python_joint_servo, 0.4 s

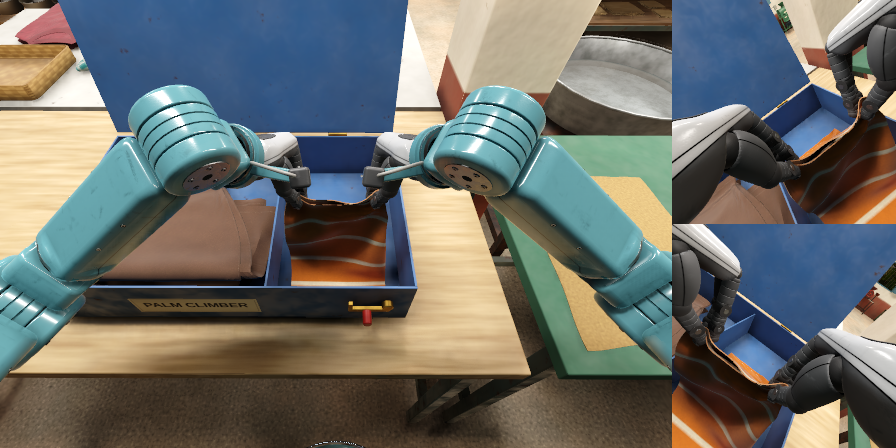R joints 55 25 -48 124 30 -98 62, 476 -58 192, 4 22 -98, 99 9 6, 0, tips 15 37 125, 22 49 125, 5 49 126. L joints 54 23 -47 124 30 -99 60, 476 57 192, 3 -21 -98, -99 10 -6, 0, tips 15 -37 125, 22 -48 125, 4 -46 125. Torso joints 299. Base. Head 0 52. Camera 146 0 547, 61 0 -79, 0 -100 0
right.servo_j([0.962, 0.429, -0.837, 2.172, 0.531, -1.711, 1.086])
right.gripper.move(0.000)
right.move_thumb(0.015, 0.037, 0.125)
right.move_index(0.022, 0.049, 0.125)
right.move_middle(0.005, 0.049, 0.126)
left.servo_j([0.942, 0.407, -0.813, 2.167, 0.516, -1.723, 1.048])
left.gripper.move(0.000)
left.move_thumb(0.015, -0.037, 0.125)
left.move_index(0.022, -0.048, 0.125)
left.move_middle(0.004, -0.046, 0.125)
torso.move(0.299)
base.move(0.000, 0.000, 0.000)
head.move(0.000, 0.909)

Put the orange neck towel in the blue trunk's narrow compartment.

right.servo_j([0.974, 0.412, -0.830, 2.031, 0.583, -1.656, 1.017])
right.move_thumb(0.021, 0.080, 0.100)
right.move_index(0.018, 0.020, 0.108)
right.move_middle(0.005, 0.034, 0.116)
left.servo_j([0.961, 0.380, -0.808, 2.016, 0.563, -1.669, 0.984])
left.move_thumb(0.022, -0.080, 0.100)
left.move_index(0.017, -0.021, 0.109)
left.move_middle(0.006, -0.032, 0.116)
